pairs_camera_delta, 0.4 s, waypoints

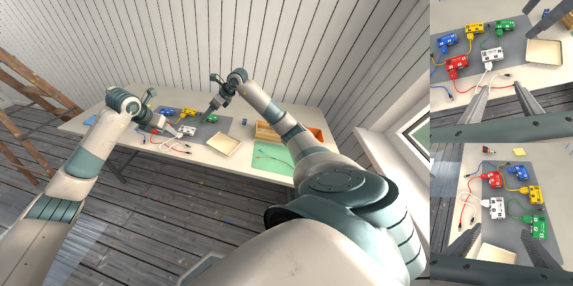R -40 -154 772, -50 39 77, 46 -63 62, 96. L -216 -52 663, 18 25 95, 94 25 -25, 62. Camera 1411, 0 -71 -71

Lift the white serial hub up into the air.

R: position x=-76 y=+25 z=+68 rotation rx=-6.5 ry=+3.2 rz=-19.1 grip=-6 | L: position x=+29 y=-3 z=+24 rotation rx=-8.8 ry=-5.2 rz=-1.2 grip=-4
